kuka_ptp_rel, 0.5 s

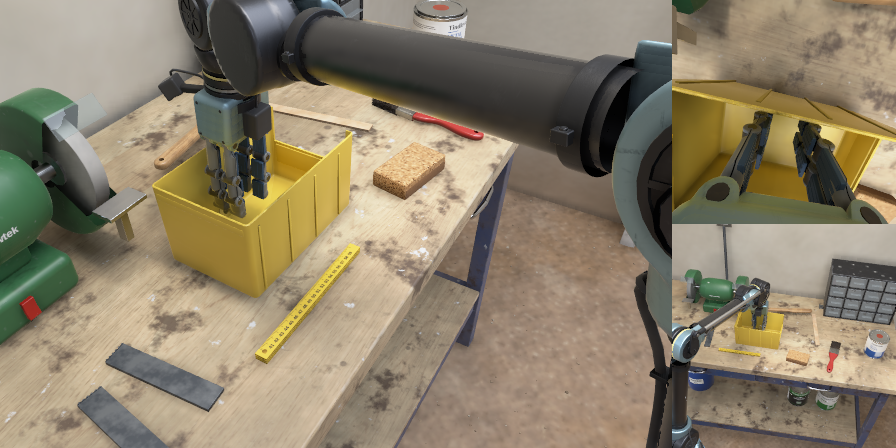R joints -23 13 100 1 87 -21, 866 268 65, 4 4 -100, 70 -71 0, 37. Camera 201 296 552, 74 -18 -64, -24 -97 -1

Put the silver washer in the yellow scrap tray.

PTP_REL {A1 -0.32, A2 2.02, A3 3.20, A4 -0.01, A5 0.01, A6 0.78}
